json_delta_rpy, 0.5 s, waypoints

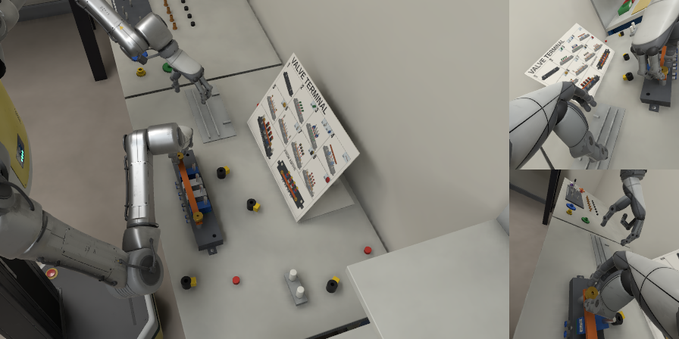R 475 112 91, -2 1 -100, 50 87 -1, 22, tips 15 30 134, 26 67 136, 7 68 136, -11 46 60. L 564 298 143, 0 0 -100, -77 64 0, 80, tips 11 -3 134, 26 -100 136, 7 -97 135, -11 -43 71. Base. Camera 380 -796 1221, 21 56 -80, 95 -32 2

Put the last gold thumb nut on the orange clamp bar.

{"right": {"position": {"x": 0.1, "y": -3.8, "z": 13.5}, "rotation": {"roll": -0.1, "pitch": 0.1, "yaw": -1.5}, "grip": 0.35, "thumb": {"thumb_x": -1.0, "thumb_y": -6.2, "thumb_z": 0.0}, "index": {"index_x": 0.1, "index_y": 9.0, "index_z": 0.0}, "middle": {"middle_x": 0.0, "middle_y": 8.7, "middle_z": 0.0}, "ring": {"ring_x": 0.0, "ring_y": -2.7, "ring_z": 6.9}}, "left": {"position": {"x": 0.0, "y": -1.1, "z": 4.3}, "rotation": {"roll": 0.0, "pitch": 0.0, "yaw": -0.5}, "grip": 0.41, "thumb": {"thumb_x": 3.6, "thumb_y": -19.6, "thumb_z": 0.0}, "index": {"index_x": 0.0, "index_y": 20.0, "index_z": 0.1}, "middle": {"middle_x": 0.0, "middle_y": 17.8, "middle_z": 0.1}, "ring": {"ring_x": 0.0, "ring_y": -0.5, "ring_z": -0.5}}, "base": {"forward": -0.1, "left": 0.0, "turn_left": 0.0}}
